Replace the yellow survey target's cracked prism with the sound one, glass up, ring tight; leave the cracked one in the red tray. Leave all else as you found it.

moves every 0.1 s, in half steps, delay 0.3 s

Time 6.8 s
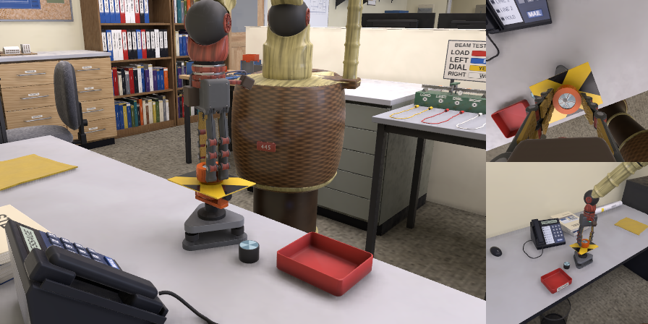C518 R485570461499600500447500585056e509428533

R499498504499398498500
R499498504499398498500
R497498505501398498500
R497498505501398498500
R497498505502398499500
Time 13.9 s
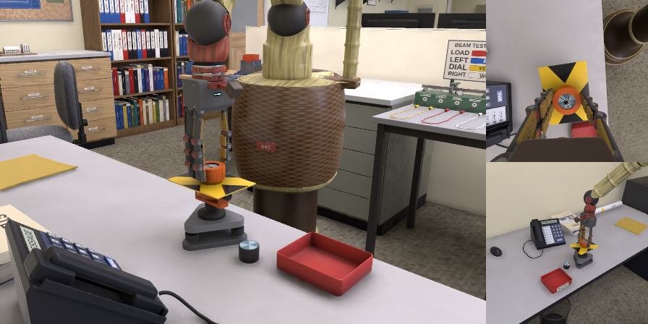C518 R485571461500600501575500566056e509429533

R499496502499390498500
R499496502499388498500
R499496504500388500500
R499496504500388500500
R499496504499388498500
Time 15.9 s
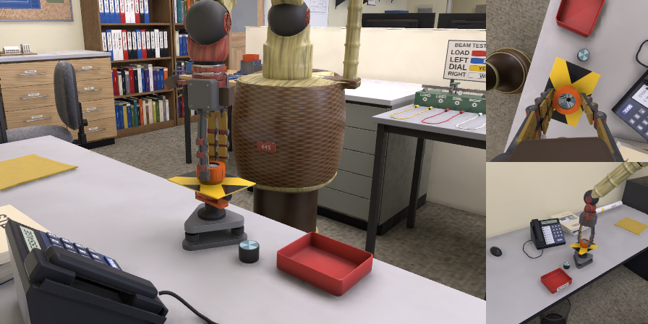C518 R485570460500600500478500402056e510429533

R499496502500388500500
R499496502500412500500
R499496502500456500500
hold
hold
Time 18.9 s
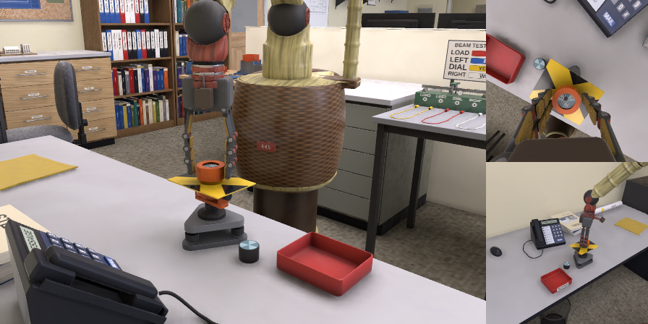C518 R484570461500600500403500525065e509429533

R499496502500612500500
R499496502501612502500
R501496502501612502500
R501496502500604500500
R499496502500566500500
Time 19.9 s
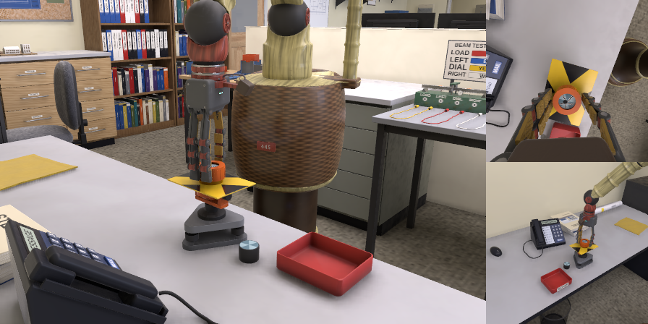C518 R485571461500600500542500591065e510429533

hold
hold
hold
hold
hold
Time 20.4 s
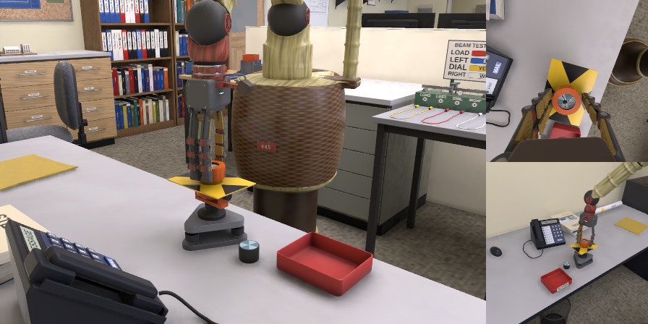C518 R485571461500600500542500591065e510429533

hold
R501496502500492500495
R501496502500452500500
R501496502499412498500
R501496502499392498500
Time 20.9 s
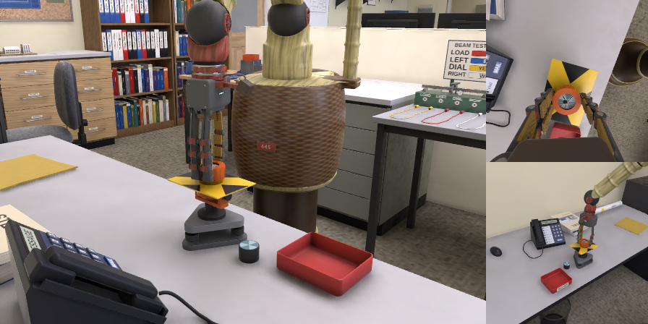C518 R485571461500600500542500591056e510429533

R501496504499388498500
R501496504500388500500
R501496504500388500500
R499496504501388498500
R499496504501388498500
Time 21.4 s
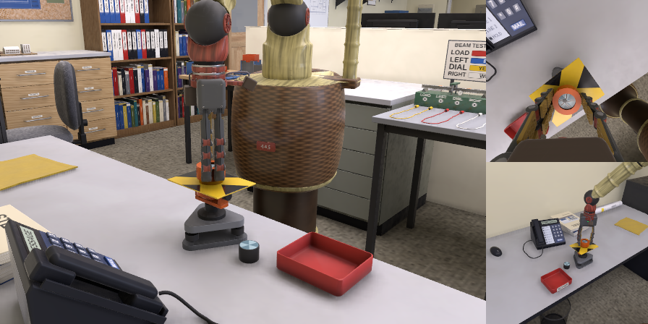C518 R485571461500600500468500595056e510429534

R499496504499388498500
R499496504499388498500
R499496504500388500500
R499496504500388500500
R499496504501388498500
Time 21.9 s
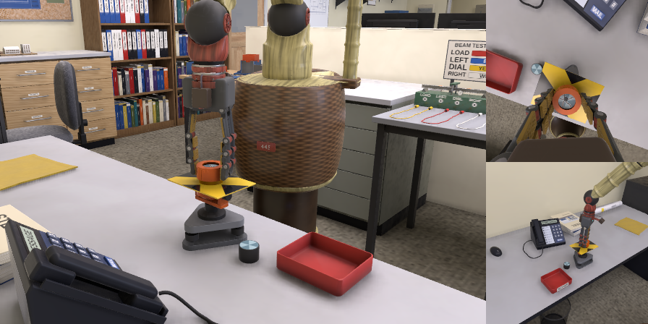C518 R485570460500600500402500521056e510429534

R499496504502388499500
R499496504500388500500
R499496502500388500500
R497496503500388500500
R497496503500388500500
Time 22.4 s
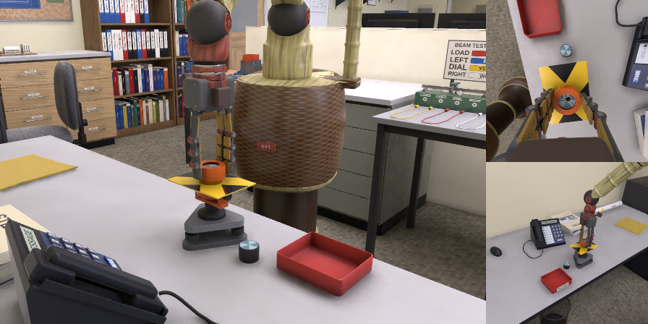C518 R485570460500600500433500426056e510429534

R499496502500388500500
R499496502500388500500
R499496502500388500500
R499496502500396500500
R499496502500434500500
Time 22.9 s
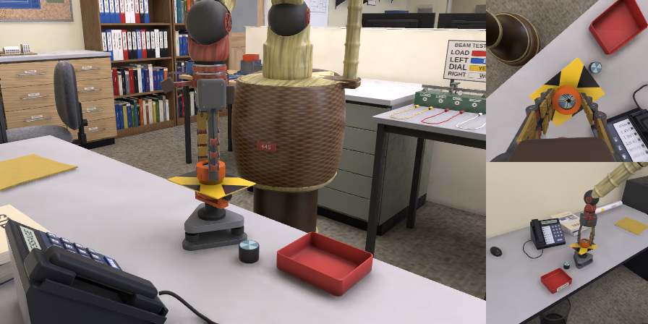C518 R485570461500600500530500405056e510429534

R499496502500476500500
hold
hold
R498496501500500500510
R498496501500500500509
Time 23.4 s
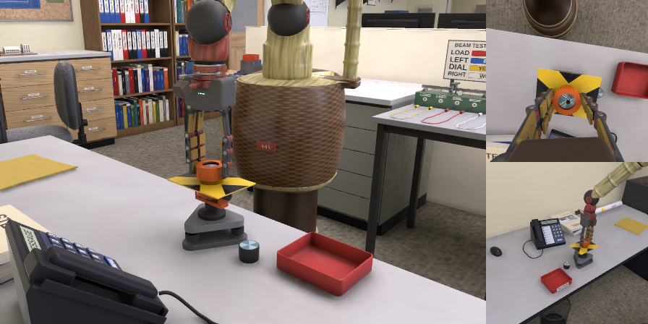C518 R485570461500600500585500447056e510429534

hold
hold
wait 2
R499496504500508500500
R499496504500546500500
R499496504500588500500
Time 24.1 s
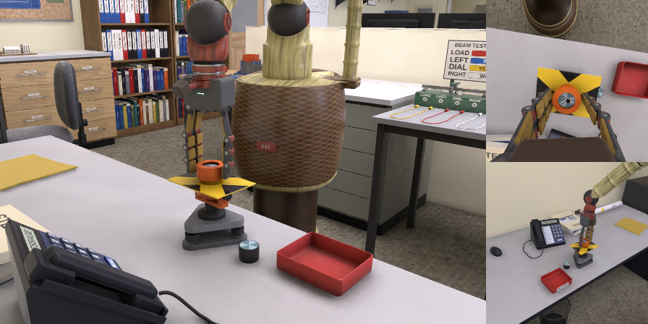C518 R485570460500600500585500447065e510429533

R499496502500608500500
R499498502500610500500
R499498502501610502500
R499496502501612502500
R501496502500612500500
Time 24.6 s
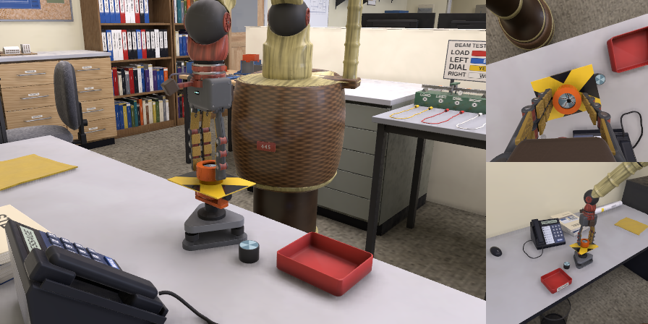C518 R485570461500600500546500411065e510429534

R499496502500612500500
R499496502501610502500
R499496502501610502500
R499496502500612500500
R499496502500612500500
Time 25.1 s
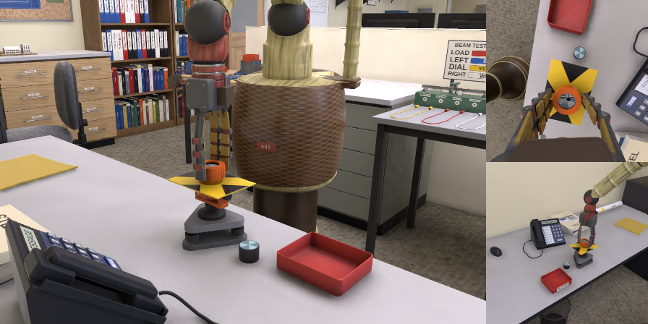C518 R485570461500600500447500415065e510429534

R499496504501610502500
R499498504501610502500
R499498502498612501500
R499496502498612501500
R499496504500612500500
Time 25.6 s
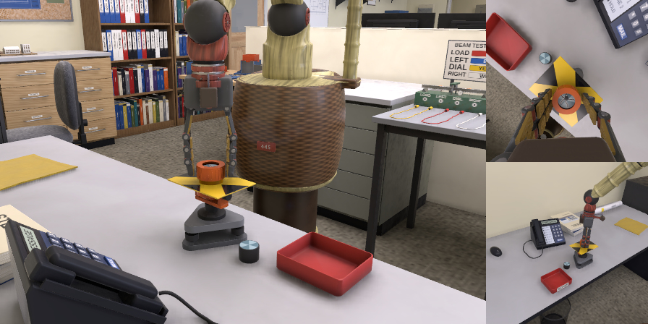C518 R485570461500600500400500502065e510429534

R501496504500610500500
R501496502500610500500
R501496502500612500500
R499496502500612500500
R499496502500610500500
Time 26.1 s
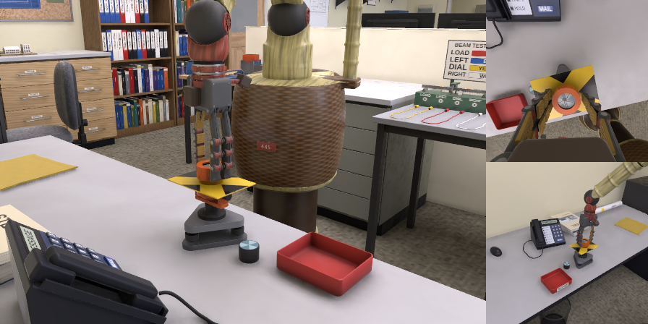C518 R485570461500600500451500587065e510429534

R499496502500610500500
R501496504501604502500
R501498504501566502500
R501496502500524500500
hold
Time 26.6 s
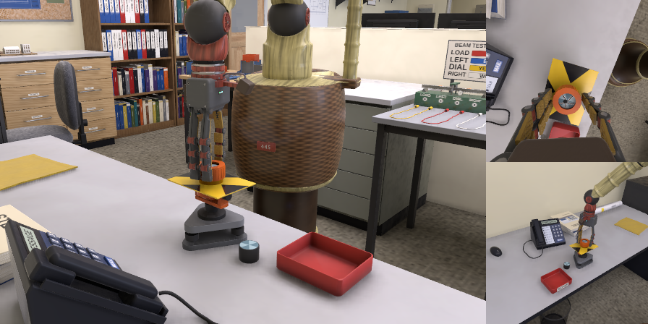C518 R485570461500600500550500587065e510429534

hold
R499498502498498501481
hold
R499496502500500500500
hold
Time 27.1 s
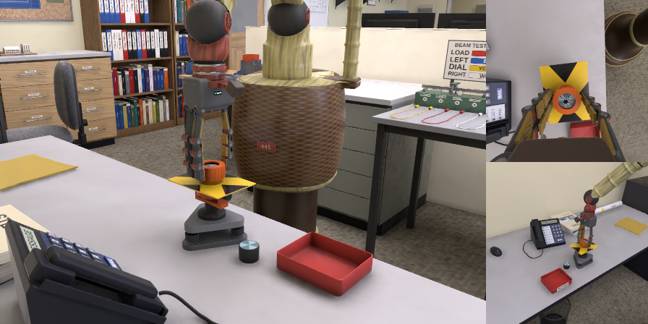C518 R485570461500600500573500568065e510429534

hold
hold
hold
hold
R499498504500492500500
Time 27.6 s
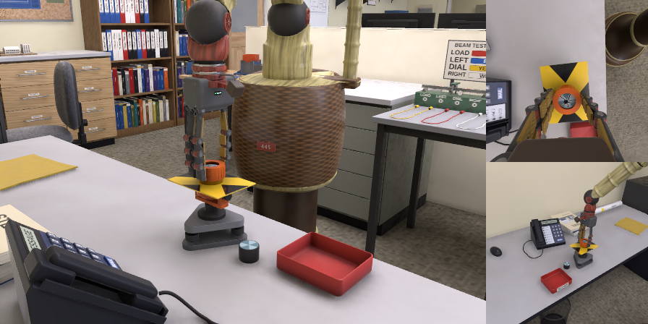C518 R485570461500600500573500569057e510429534

R499498502500454500500
R499498502499412498500
R499496502499392498500
R499496502499390498500
R499496504499390498500
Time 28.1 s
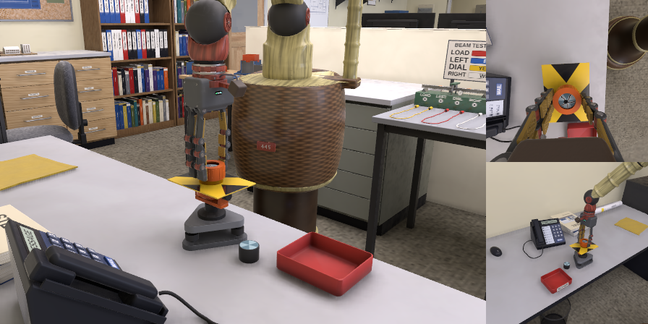C518 R485570461500600500562500578056e510429534

R499496504499388498500
R499496504499388498500
R499496504499388498500
R499498502499390498500
R497498503499390498500
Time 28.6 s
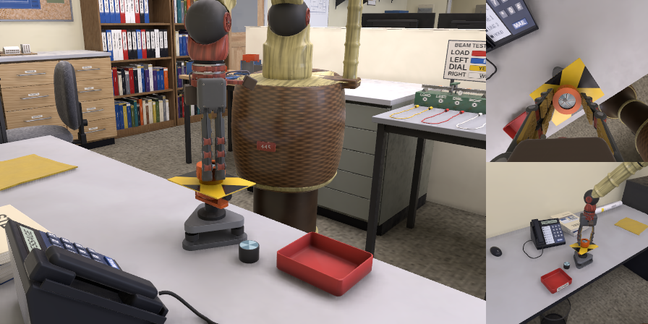C518 R485570461500600500466500594056e510429534

R497496503499388498500
R497498503499388498500
R497498503499388498500
R497498503501388498500
R497498503501390498500
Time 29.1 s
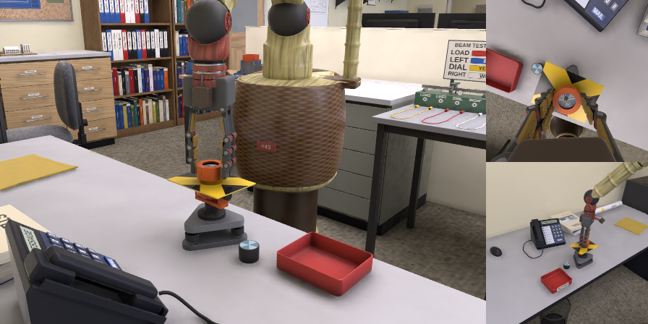C518 R485570461499600500402500519056e510429534

R499498502501390498500
R499498502501388498500
R497498503502388499500
R497496503502390499500
R496496501502390499500
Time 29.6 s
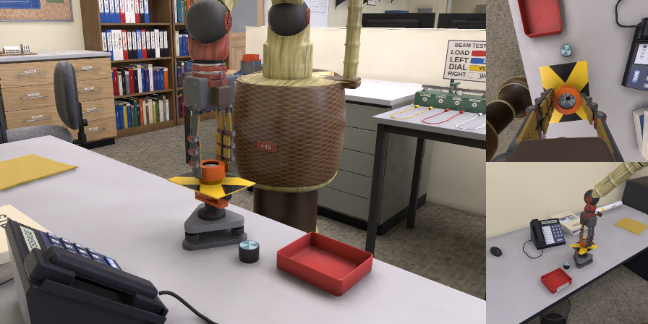C518 R485570461500600499433499425056e510429534

R498496501502388499500
R498496501500388500500
R499494502500388500500
R499492502500396500500
R499490502500434500500
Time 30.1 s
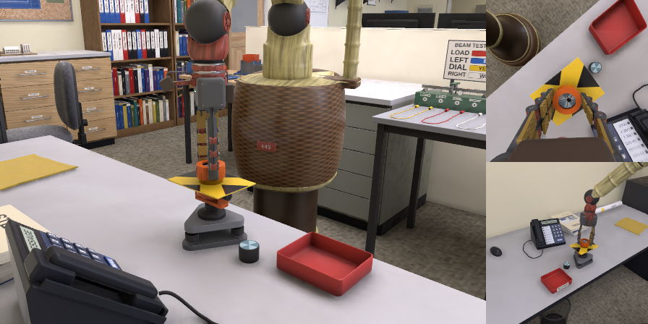C518 R485570461500600500530500405056e510429534

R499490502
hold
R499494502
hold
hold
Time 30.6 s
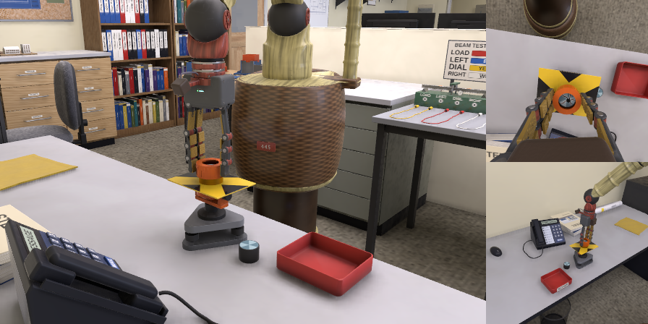C518 R485569461500600500585500447056e510429534

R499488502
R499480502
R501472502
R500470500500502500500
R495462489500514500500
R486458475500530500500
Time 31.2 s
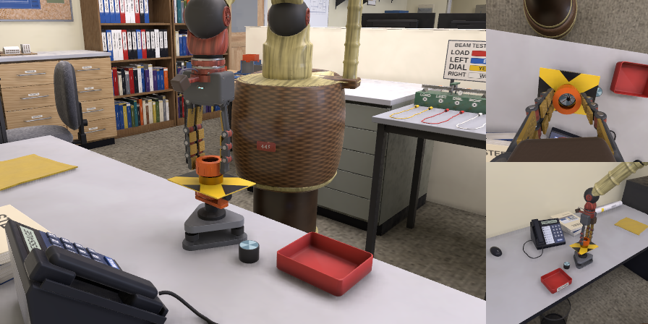C518 R485567461500600500585500447057e510427535

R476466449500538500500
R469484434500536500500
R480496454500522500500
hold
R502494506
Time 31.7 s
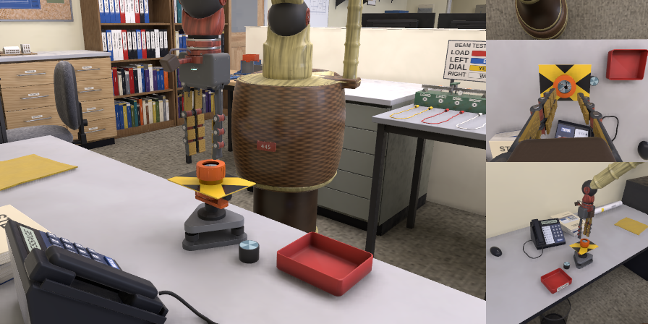C518 R482558455500600500574500432046e510427535

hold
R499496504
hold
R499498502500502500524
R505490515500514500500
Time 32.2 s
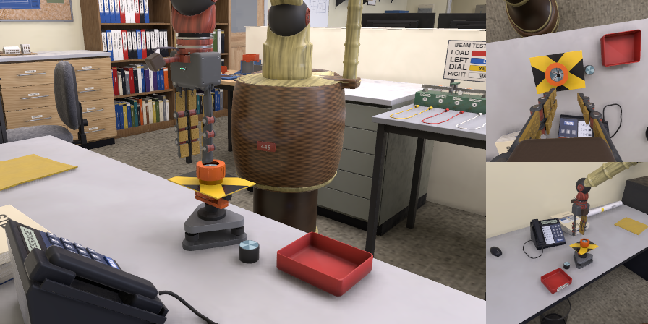C518 R480558448500600500567500426046e509430532

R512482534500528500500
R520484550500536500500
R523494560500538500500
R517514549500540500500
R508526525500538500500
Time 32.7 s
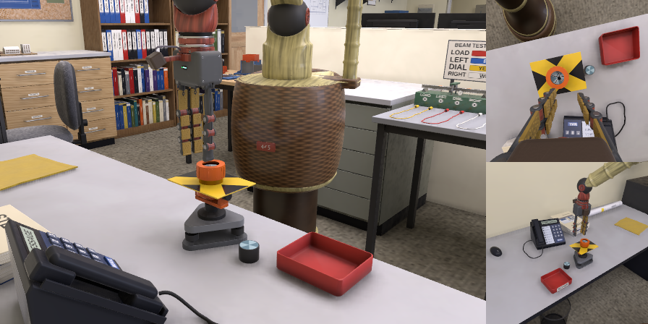C518 R481557451500600500559500419046e510427534

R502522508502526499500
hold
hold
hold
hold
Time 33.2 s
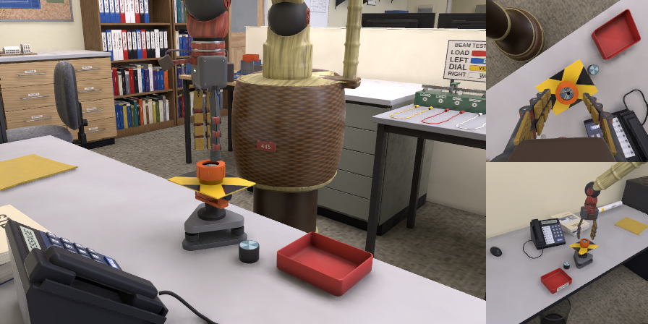C518 R485561460500600500530500404070e511424537

hold
R499516502498516501500
R499536504498532501500
R500544506500540500500
R499536502500536500500
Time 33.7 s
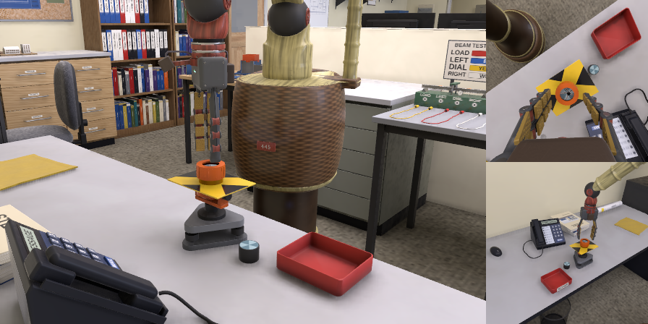C518 R485560461500600500529500404070e511424538

R499520502500522500500
hold
hold
R501496504498500501500
hold
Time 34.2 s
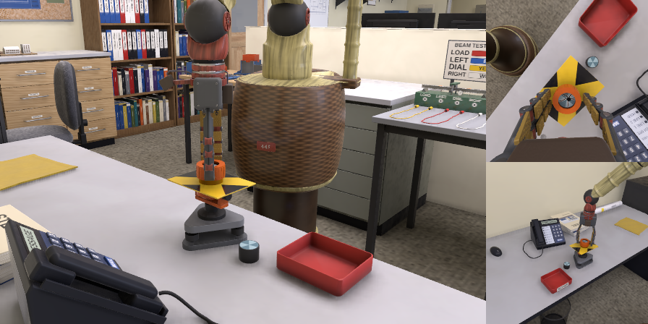C518 R485570461500600500501500400070e510429534

hold
R499496502499500498476
hold
R499496502500500500500
hold
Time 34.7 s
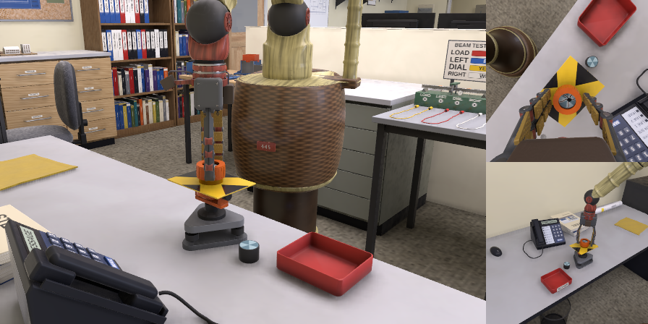C518 R485570461500600500500500400070e510429534

hold
hold
hold
hold
hold
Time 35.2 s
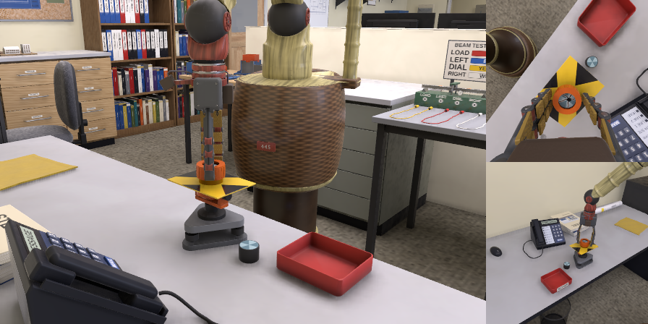C518 R485570461500600500500500400062e510429534

hold
R499498504500494500500
R499496504500462500500
R499496502500428500500
R499496502500410500500
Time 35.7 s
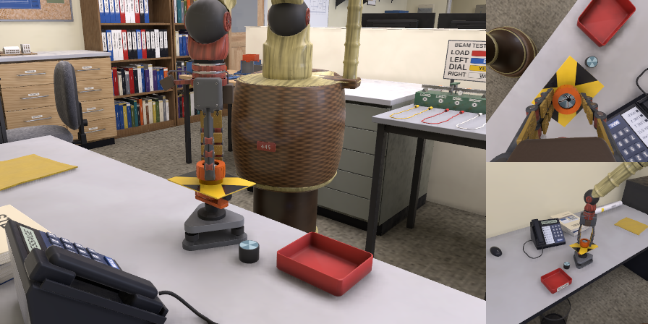C518 R485570461500600500500500400056e510429534

R496494501500406500500
R498492501499404498500
R499490502500412500500
R498488501498442501500
R501486502
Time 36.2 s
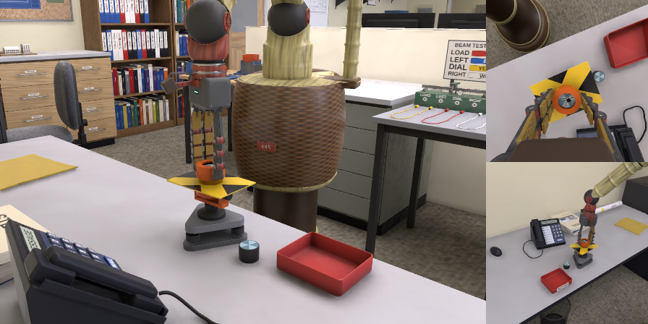C518 R485570461500600500556500417057e510429534

hold
hold
R499486502500502500500
R499496502500508500500
R498500501500508500500
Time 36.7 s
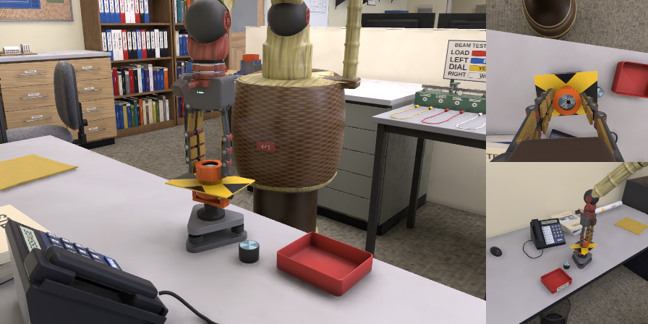C518 R485570461500600500584500446056e510429535

R499500502500506500500
R499498502500504500500
hold
hold
hold
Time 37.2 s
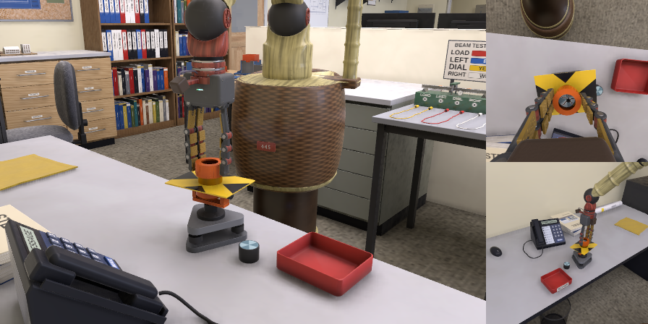C518 R485568460500600500582500443056e510428535

hold
R499490504
R499480504
R501472502
R500468500500502500500
R495460489500514500500
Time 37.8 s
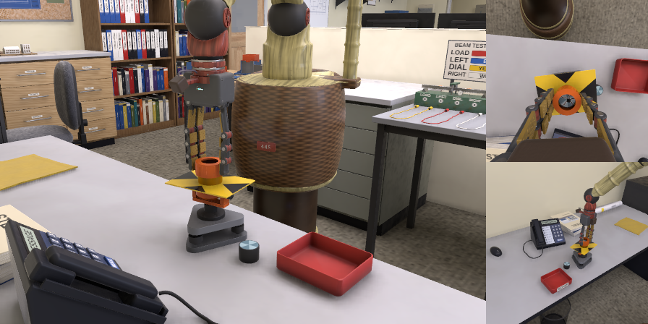C518 R485568461500600500582500442056e510428535

R486454475500528500500
R476462449500534500500
R468480430500534500500
R464502417500534500500
R463522419500534500500
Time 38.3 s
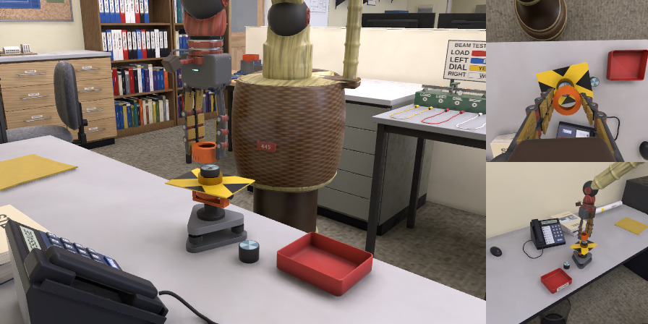C518 R483558457500600500573500432056e511425537

R468544428498534501500
R473558439496536501500
R479570452496536501500
R482578462496534501500
R487586472496534501500
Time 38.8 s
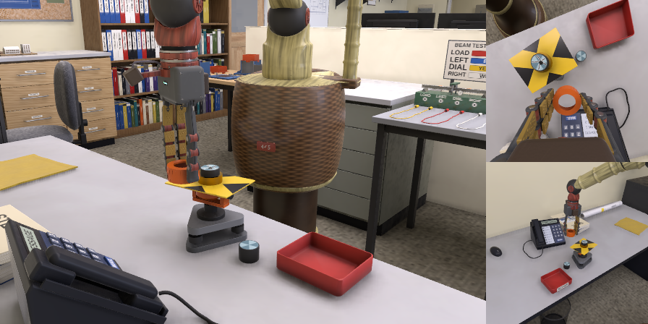C518 R474564435501600502548501412056e505441523

R491592484498534501500
R496590493499534502500
R497582497499534502500
R500562500496534501500
R501542504498532501500
